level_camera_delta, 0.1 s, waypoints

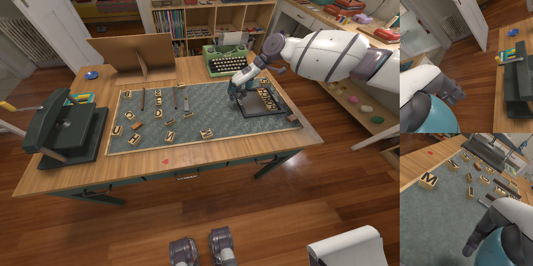R 193 485 538, 0 100 0, -99 0 -15, 11, tips 21 36 153, 23 79 155, 9 54 93. L -598 168 15, -1 100 0, 67 0 -75, 119, tips 22 14 152, 30 -130 154, 6 -130 154. Base. Camera 563, 0 84 54, 100 0 0

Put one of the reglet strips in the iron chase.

R429502511501501501501t500499500i500501500m500500500 L500500500 B500500500
